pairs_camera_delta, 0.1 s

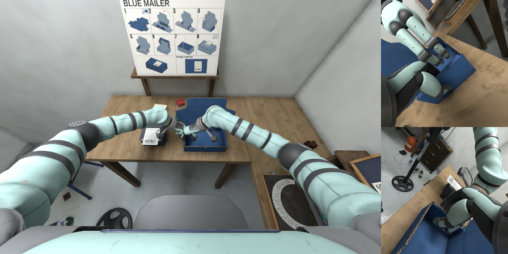R -8 62 664, -7 59 81, -100 -9 -2, 30, tips 13 18 105, 17 61 105, 3 60 105. L -33 58 737, 7 59 80, -100 5 6, 3, tips 11 -35 102, 14 -50 104, 4 -51 104. Base. Head 0 52. Camera 661, 0 -59 -81

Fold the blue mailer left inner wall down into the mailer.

R: position x=+0 y=-1 z=+0 thumb thumb_x=+0 thumb_y=+0 thumb_z=+0 index index_x=+0 index_y=-1 index_z=+0 middle middle_x=+0 middle_y=-1 middle_z=+0 | L: position x=+0 y=+2 z=+2 rotation rx=-0.1 ry=-0.2 rz=+0.0 grip=-3 thumb thumb_x=+6 thumb_y=-27 thumb_z=-16 index index_x=+2 index_y=+19 index_z=-8 middle middle_x=+0 middle_y=+10 middle_z=-5 | base forward=+0 left=+0 turn_left=+0.0
